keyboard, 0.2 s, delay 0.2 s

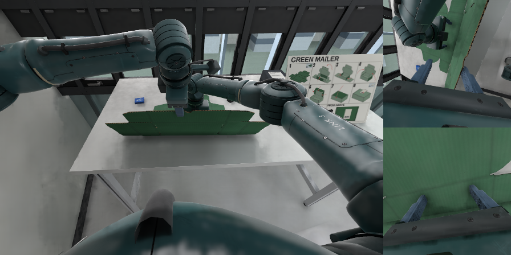R 14 501 503, 0 100 0, 100 0 2, 100. L -34 281 378, 0 89 45, 0 45 -89, 67. Base. Head -10 46. Camera 516, 0 72 69, 100 0 0

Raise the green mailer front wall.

L> f25 s32 x1
